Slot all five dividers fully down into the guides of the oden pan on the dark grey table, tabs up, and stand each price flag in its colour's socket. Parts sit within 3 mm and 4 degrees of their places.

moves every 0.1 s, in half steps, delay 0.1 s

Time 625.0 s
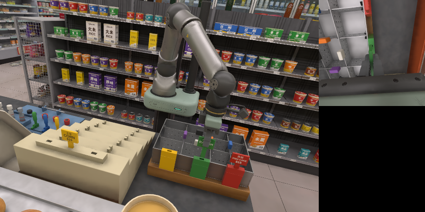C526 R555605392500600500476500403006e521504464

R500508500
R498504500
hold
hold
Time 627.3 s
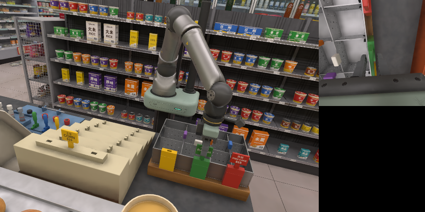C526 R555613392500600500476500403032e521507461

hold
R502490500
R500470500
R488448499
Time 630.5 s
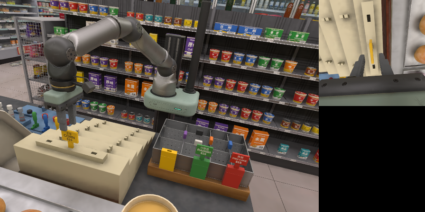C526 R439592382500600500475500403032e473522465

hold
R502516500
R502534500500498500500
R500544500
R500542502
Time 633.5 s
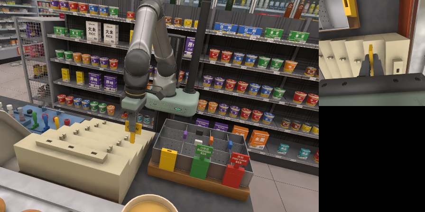C526 R492596393500600500476500403006e495499475

R605506522e533486506
R599510521
R593516518
R568526514
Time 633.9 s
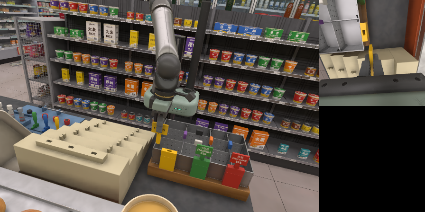C526 R515598398500600500476500403006e503496476

R533534508
R510532503
R502524500
R500514500
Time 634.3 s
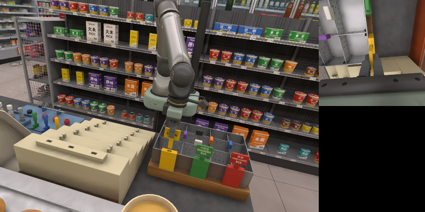C526 R525605400500600500476500403006e507497474

R500508500
R500504500
hold
hold
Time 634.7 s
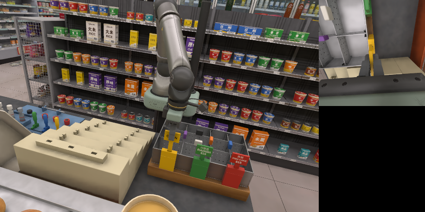C526 R525607400500600500476500403006e507498473

R500502500
R500506500
R498510500
R498512500
R500514500
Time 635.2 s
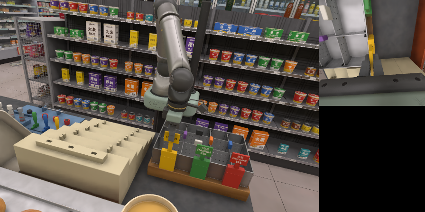C526 R525608400500600500476500403006e507498472

R502516500
R500518500
R500516500
R500512500
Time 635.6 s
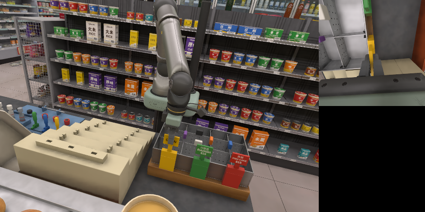C526 R525612400500600500476500403006e507499470

R500508500
R500504500
hold
hold
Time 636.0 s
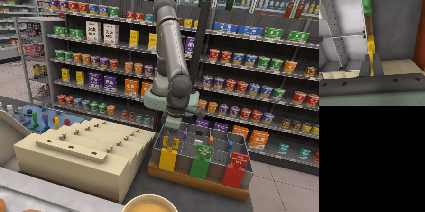C526 R525613400500600500476500403006e507500470

R500500500500500500540
R500500500500500500540
R500500500500500500523
hold
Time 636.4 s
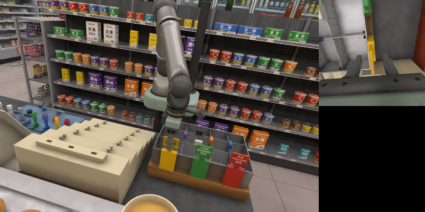C526 R525613400500600500476500403048e507500470

hold
hold
R500492500
R500474500
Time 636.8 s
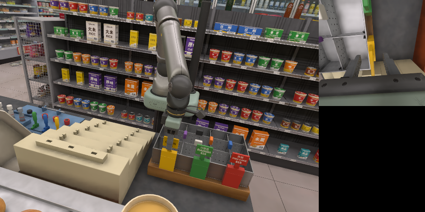C526 R525613400500600500476500403050e507500470

R500450500
R500424504e496474535
R500412514
R498410532
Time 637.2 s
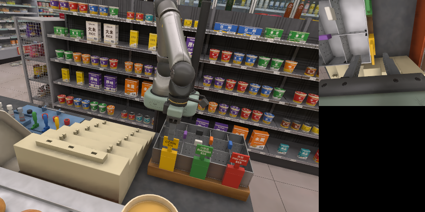C526 R525600400500600500476500403050e507496475

R501424548
R501442558
R498460553
R499472542
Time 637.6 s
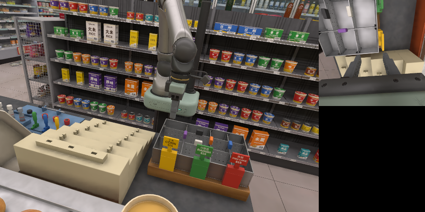C526 R525585411500600499476499403050e509487489

R501482528
R500488518
R499494510
hold
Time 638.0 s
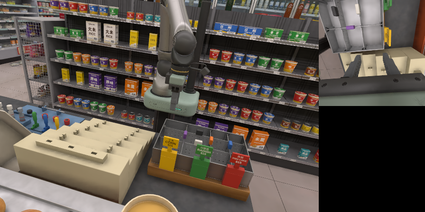C526 R524581417500600500476500403050e511483497

R500500500
hold
hold
hold
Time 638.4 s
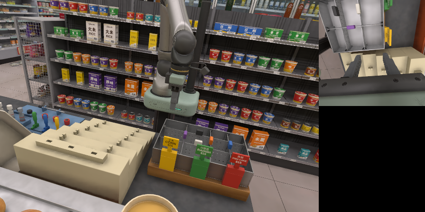C526 R524581417500600500476500403050e511483498

hold
hold
hold
hold
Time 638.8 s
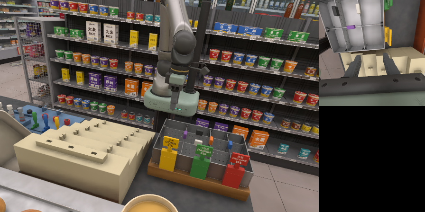C526 R524581417500600500476500403050e511483498

done
